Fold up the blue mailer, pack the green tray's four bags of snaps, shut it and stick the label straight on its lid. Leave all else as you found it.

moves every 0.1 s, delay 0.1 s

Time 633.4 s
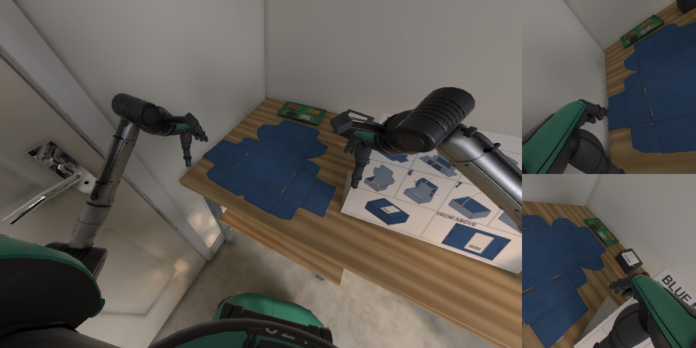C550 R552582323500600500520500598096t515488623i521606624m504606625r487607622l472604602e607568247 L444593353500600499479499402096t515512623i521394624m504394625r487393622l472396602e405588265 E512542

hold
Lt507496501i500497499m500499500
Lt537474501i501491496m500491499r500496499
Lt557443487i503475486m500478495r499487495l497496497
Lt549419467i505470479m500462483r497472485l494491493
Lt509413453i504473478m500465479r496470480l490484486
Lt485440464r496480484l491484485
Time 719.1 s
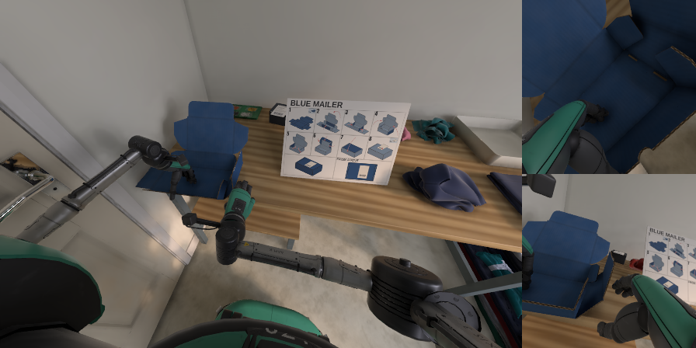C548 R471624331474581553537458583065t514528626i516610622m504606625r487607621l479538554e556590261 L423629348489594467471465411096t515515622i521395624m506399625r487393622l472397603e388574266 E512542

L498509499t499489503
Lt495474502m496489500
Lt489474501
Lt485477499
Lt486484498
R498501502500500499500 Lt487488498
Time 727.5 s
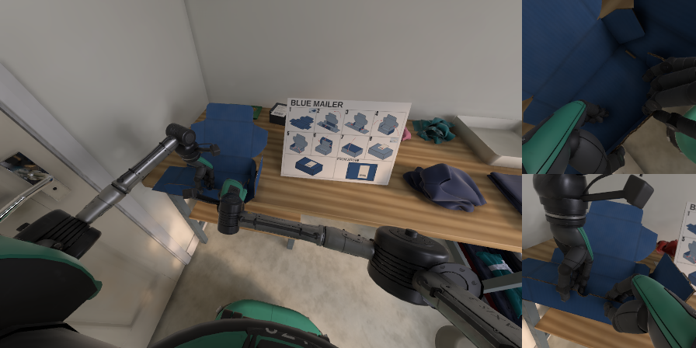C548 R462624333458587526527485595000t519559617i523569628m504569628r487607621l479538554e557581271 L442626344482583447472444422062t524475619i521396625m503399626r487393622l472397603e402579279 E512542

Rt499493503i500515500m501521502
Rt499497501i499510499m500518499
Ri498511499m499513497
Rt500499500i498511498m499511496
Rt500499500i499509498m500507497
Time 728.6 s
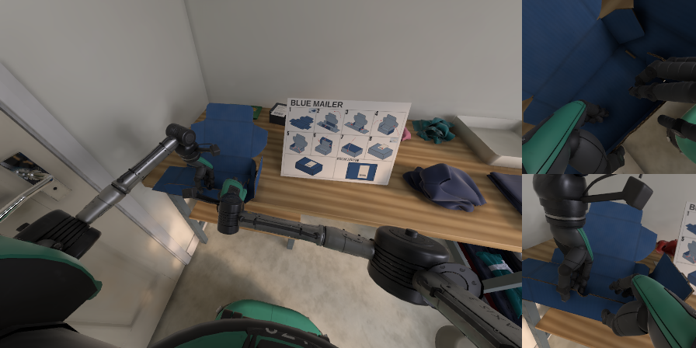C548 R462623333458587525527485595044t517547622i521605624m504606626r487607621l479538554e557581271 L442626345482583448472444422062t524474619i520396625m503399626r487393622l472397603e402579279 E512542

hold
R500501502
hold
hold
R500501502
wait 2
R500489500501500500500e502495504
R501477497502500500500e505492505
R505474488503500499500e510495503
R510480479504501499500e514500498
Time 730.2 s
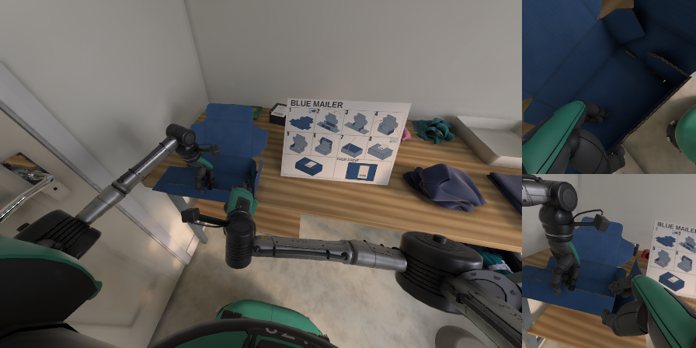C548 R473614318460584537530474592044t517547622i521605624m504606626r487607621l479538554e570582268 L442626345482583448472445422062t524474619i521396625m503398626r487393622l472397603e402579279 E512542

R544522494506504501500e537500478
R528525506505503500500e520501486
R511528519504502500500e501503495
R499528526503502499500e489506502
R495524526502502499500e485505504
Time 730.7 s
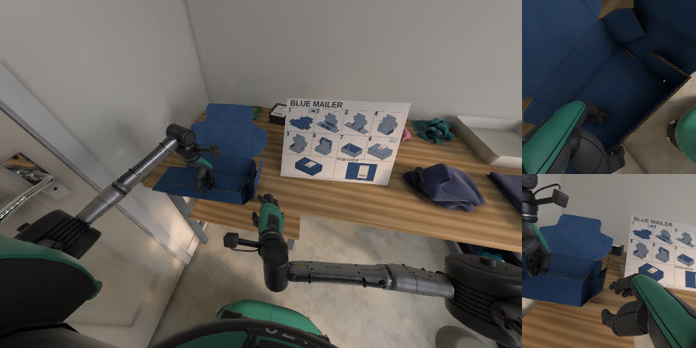C548 R490625318461579547535466587044t517547622i521605624m504606626r487607621l479538554e583583260 L442626345482583448472445422062t524474619i520396625m503398626r487393622l472397603e402579279 E512542

R490515521e483504506
R486505517e483502507
R484497512500500500500e485501508
R485493508
R490495505i499501500
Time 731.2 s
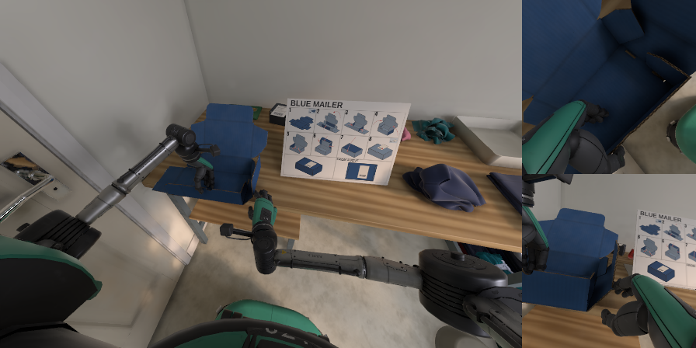C548 R485631327463579549536464586044t517547622i521605624m504606626r487607621l479538554e575584263 L442626345482583448472445422062t524474619i520396625m503399626r487393622l472397603e402579279 E512542

hold
R499500502i500502499
Ri501503499
Ri502504499
Ri502505498
R497496503500500501500i503504499
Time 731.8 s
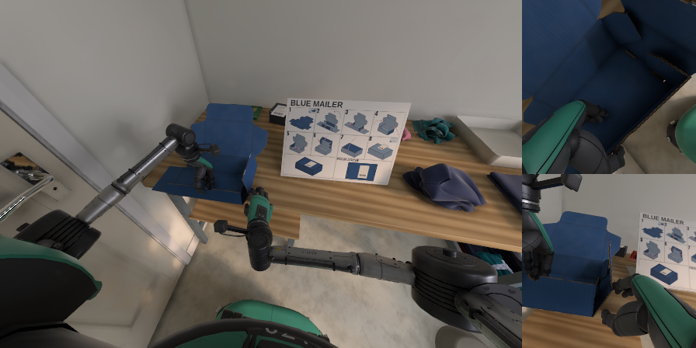C548 R483629328463579549537463586044t517547622i521606624m504606626r487607621l479538554e573584264 L442626345482583448472445422062t524474619i521396625m503399626r487393622l472397603e402579279 E512542

R492486507499500503500
R489479508499500504500i501502499
R488475507500500504500i500499501e496494508
R488477506i498495502
R486479507500501501500i497492503
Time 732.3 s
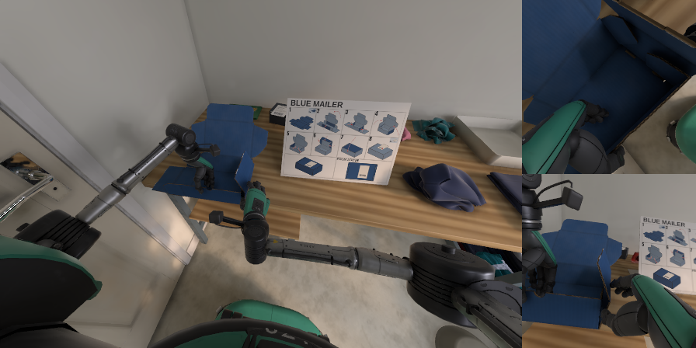C548 R479621330459577549539466586046t517547622i522609623m504606626r487607621l479538554e572583265 L442626345482583448472445422062t524474619i520396625m503398626r487393622l472397603e402579279 E512542

R483486507499502499500i497491503
R481495508498502496500i499494502
R481502508497501492500i502498501
R484507508496501487500i505504499e472494510
R487509506495501484500i507510497e473492510
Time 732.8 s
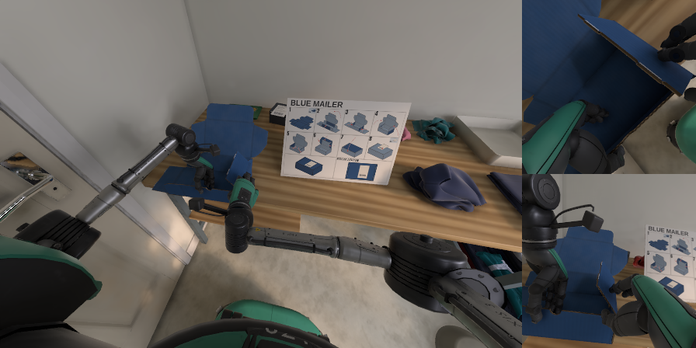C548 R471615333464579549539465585041t517547622i519600626m504606626r487607621l479538554e562582269 L442626345482583448472445422062t524474619i520396625m503398626r487393622l472397603e402579279 E512542

R491510506495500483500i508513495e475494507
R495508505496500488500i505512495e483501500
R498507505498500498500i501506497m500499500e494507494
R498507504500499505500i496497501m501497500e503509492
R499507505501499508500t499501499i495492504m502495501
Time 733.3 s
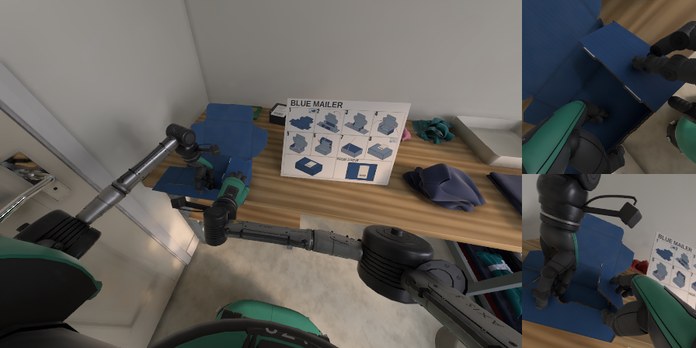C548 R468618334483588545533462587049t517547622i527615620m503608625r487607621l479538554e552581271 L442626345482583448472445422062t524474619i520396625m503398626r487393622l472397603e402579279 E512542

R499507506501500508500t500502497i496492503m502493501
R498508506500500508500t500501497m503491502
R498508506500499507500t501503497m503490503
R498508505t503508495i498492503m503490504
Rt505513494i499495502m502490505
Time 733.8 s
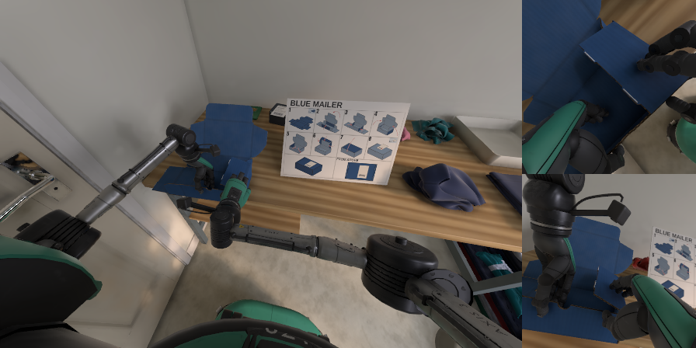C548 R468619336472583549538463585046t516546620i521606624m504607624r487607621l479538554e554584269 L442626345482583448472445422062t524473618i520395624m503398626r487393622l472397603e402579280 E512542

hold
Rt499498504i501503499m499498500
Rt499497505i501506498m498497498
R498509505t499496505i502508497m498498498 L499503498
R499511506t500494504i501506497m499495498 L499491497
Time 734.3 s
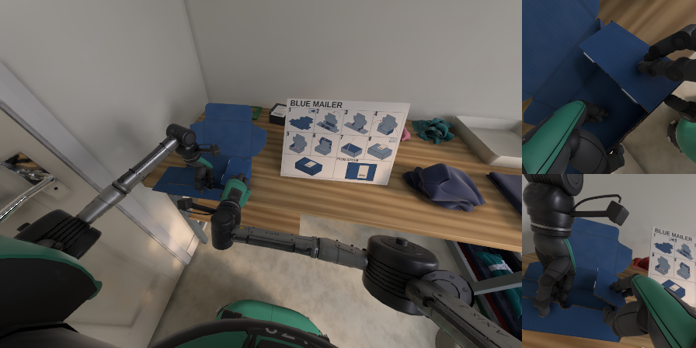C548 R467619335471582549538463584041t517551619i521605625m504609626r487607621l479538554e554584269 L442626345481583448472445421062t524473618i520395624m502397625r487393622l472397603e402579280 E512542

Rt501489504i501502499m500492500 L499479498t500495498m500497501
Rt500484504i499497501m501488502 L498471500500500500500t499496498m500499500
L499469497505500498500t499497498
Rt499502498i498496501m500493505r500499501 L498471494511499496500
Rt499507498i497495501m500492505r500498501 L498473493514498495500
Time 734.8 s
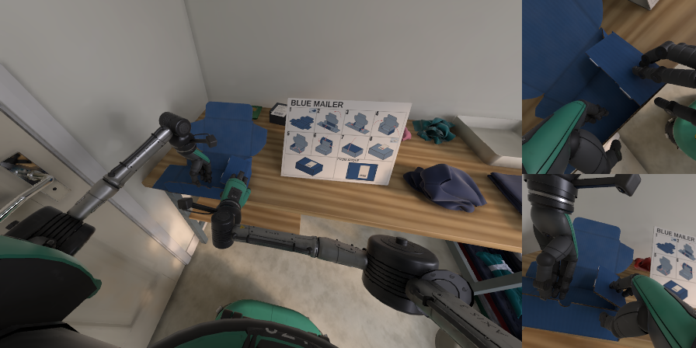C548 R467619336471582549538462585052t518540624i522607624m505608622r488607621l479538554e554584268 L442615343482584449472445421057t523465615i521394624m502391626r487393622l472397603e399576279 E512542

Ri497496501m499492505 L497475493516499494500
R500509501i498501499m498491505r499498501 L497476495516499494500
Ri499506498m498489505r499499500 L496477497516499494500
Ri500509497m497487503r500500499 L492479503516499494500
Ri502508497m497486501r501501499 L486482511516501494500
